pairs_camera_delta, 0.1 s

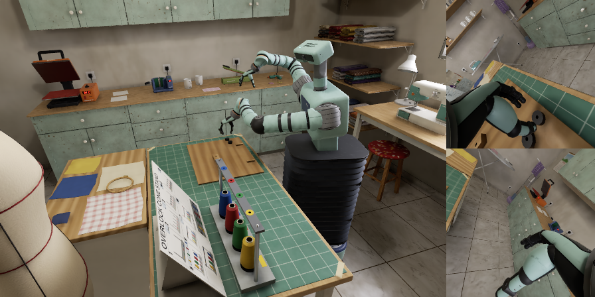R 160 -422 1723, 4 87 48, -89 -18 41, 81, tips 13 -10 103, 18 89 104, 3 90 105. L 23 -101 1596, 4 88 47, 100 -6 1, 38, tips 13 -14 104, 20 -64 105, 5 -65 105. Base. Camera 1607, -4 -88 -48

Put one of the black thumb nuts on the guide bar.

R: position x=+0 y=+0 z=-1 | L: position x=-1 y=+4 z=+6 rotation rx=+0.2 ry=+0.0 rz=+0.5 grip=+1 thumb thumb_x=+0 thumb_y=+0 thumb_z=+0 middle middle_x=+0 middle_y=+1 middle_z=+0 | base forward=+0 left=+0 turn_left=+0.0
